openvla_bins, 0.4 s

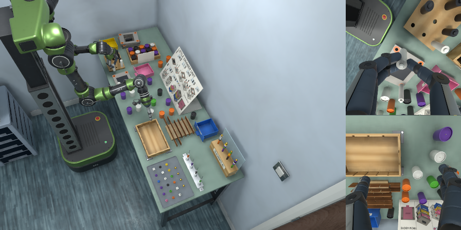R -180 -33 1770, -7 53 85, -48 -76 44, 126, tips 0 -75 146, 12 74 147, -12 74 147. L -454 -385 2029, -6 52 85, 60 -66 45, 9, tips 0 13 144, 12 -12 146, -12 -13 146. Base. Camera 1669, 7 -53 -84

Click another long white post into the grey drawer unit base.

128 128 128 128 128 128 255 128 128 128 128 128 128 128 128 128 128 140 136 128 128 128 0 128 128 128 128 128 128 128 128 128 128 128 128
